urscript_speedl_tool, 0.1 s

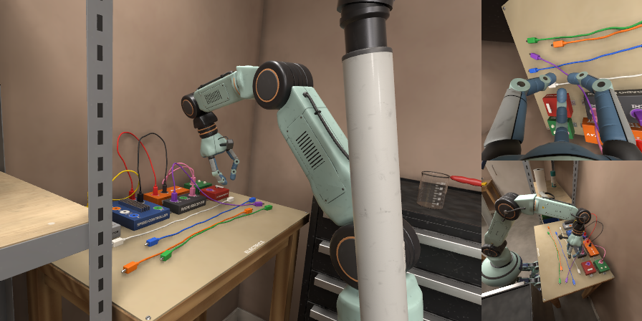R -27 252 1001, 41 91 8, -90 42 -15, 22, tips 0 -19 147, 16 10 147, -16 10 146. Base. Camera 356, 1 19 98, 100 -8 0

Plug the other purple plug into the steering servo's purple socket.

speedl(in_tool([-0.023, -0.116, 0.157, 0.68, -0.43, -0.65]), a=5)
rq_move(215)
set_thumb([0.000, 0.000, 0.000])
set_index([0.000, 0.000, 0.000])
set_middle([0.000, 0.000, 0.000])
set_base([0.000, 0.000, 0.00])
